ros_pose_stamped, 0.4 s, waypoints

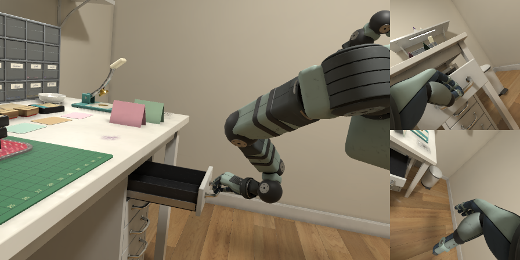R 438 -271 929, 0 0 -100, 100 0 0, 81, tips 13 -10 103, 18 89 104, 3 90 105, -11 90 102. L 522 57 560, 65 -6 -75, -70 -41 -58, 0, tips 16 -37 102, 17 -47 105, 0 -49 106, -11 -46 103. Camera -183 706 954, 79 -57 -21, -56 -82 12
right_pose: {position: {x: 0.4382, y: -0.2706, z: 0.9292}, orientation: {x: -0.707, y: -0.707, z: 0.001, w: 0.000}}
right_gripper: {position: 0.0806}
right_thumb: {thumb_x: 0.0125, thumb_y: -0.0104, thumb_z: 0.1033}
right_index: {index_x: 0.0177, index_y: 0.0890, index_z: 0.1043}
right_middle: {middle_x: 0.0033, middle_y: 0.0896, middle_z: 0.1053}
right_ring: {ring_x: -0.0105, ring_y: 0.0899, ring_z: 0.1022}
left_pose: {position: {x: 0.5219, y: 0.0571, z: 0.5595}, orientation: {x: -0.781, y: 0.517, z: -0.309, w: 0.166}}
left_gripper: {position: 0.0000}
left_thumb: {thumb_x: 0.0158, thumb_y: -0.0371, thumb_z: 0.1024}
left_index: {index_x: 0.0166, index_y: -0.0470, index_z: 0.1045}
left_middle: {middle_x: -0.0001, middle_y: -0.0486, middle_z: 0.1060}
left_ring: {ring_x: -0.0106, ring_y: -0.0465, ring_z: 0.1031}

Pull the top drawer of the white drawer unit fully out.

right_pose: {position: {x: 0.4386, y: -0.2716, z: 0.9286}, orientation: {x: -0.707, y: -0.707, z: 0.001, w: 0.000}}
left_pose: {position: {x: 0.4759, y: 0.0069, z: 0.5570}, orientation: {x: -0.783, y: 0.517, z: -0.306, w: 0.162}}
left_thumb: {thumb_x: 0.0194, thumb_y: -0.0688, thumb_z: 0.0803}
left_index: {index_x: 0.0166, index_y: -0.0249, index_z: 0.0924}
left_middle: {middle_x: 0.0042, middle_y: -0.0335, middle_z: 0.0978}
left_ring: {ring_x: -0.0097, ring_y: -0.0379, ring_z: 0.0990}
